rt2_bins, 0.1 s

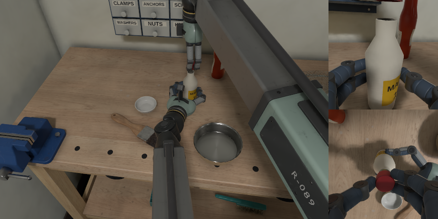R 644 -502 171, 0 0 -100, -76 65 0, 19, tips 0 -18 145, 12 18 146, -12 19 146. L 640 -495 66, 44 -88 -19, -90 -44 0, 42, tips 0 30 145, 12 -29 146, -12 -29 146. Camera 237 -2 643, 50 -46 -73, -71 -71 -4

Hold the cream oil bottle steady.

0 128 128 124 128 128 128 247 128 128 128 128 128 128 128 128 128 128 128 128 128 128 128 200 128 128 128 128 128 128 128 128 128
